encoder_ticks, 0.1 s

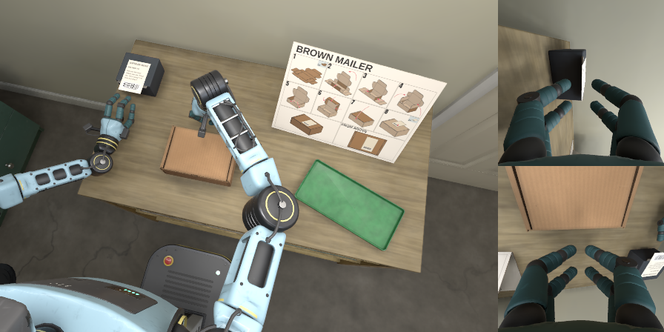R joints 70 13 -69 61 67 -81 -49, 601 -42 979, 13 18 -98, -5 98 17, 11, tips 19 -14 131, 19 14 131, -19 14 131, -19 -14 131. L joints 36 43 -80 80 -59 -50 -52, 618 251 897, 99 1 -10, 10 0 99, 28, tips 19 22 132, 19 -22 131, -19 -22 131, -19 22 131. Torso joints 784. Base. Camera 238 -248 1840, 27 6 -96, 22 -97 0
2842,2194,1264,2738,2809,1124,1488,11,19,-14,131,19,14,131,-19,14,131,-19,-14,131,2459,2541,1138,2960,1374,1483,1460,28,19,22,132,19,-22,131,-19,-22,131,-19,22,131,784,0,0,2048

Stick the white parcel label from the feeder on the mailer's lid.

2842,2194,1264,2737,2809,1125,1487,12,19,-14,131,19,14,131,-19,14,131,-19,-14,131,2471,2523,1141,2928,1372,1500,1467,28,19,23,131,19,-23,131,-19,-23,131,-19,23,131,784,0,0,2048
